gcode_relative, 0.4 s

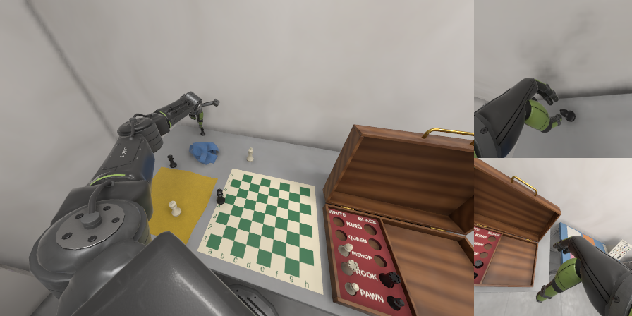R 411 -394 350, 0 0 -100, 100 0 0, 96, tips 15 -12 123, 21 106 124, 4 106 125, -13 107 122, -28 104 102. L 583 680 79, 9 11 -99, -63 -77 -14, 27, tips 14 -25 124, 24 -68 125, 6 -68 125, -10 -40 66, -22 -39 60. Base. Head 37 43. Camera 88 51 538, 58 44 -68, 60 -80 0

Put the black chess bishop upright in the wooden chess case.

T2 G91 G1 X0.9 Y-3.0 Z-8.3 A0.0 B0.0 C0.0 S27.6
